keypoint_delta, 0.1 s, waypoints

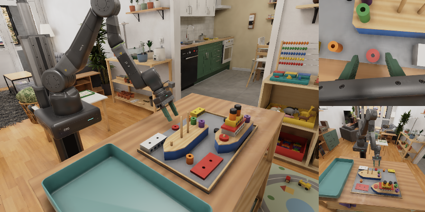R 44 414 796, 42 87 -26, -53 0 -85, 56. Base. Camera 1271, -2 41 91, 100 6 0

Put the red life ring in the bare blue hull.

R496503502501499500499500501
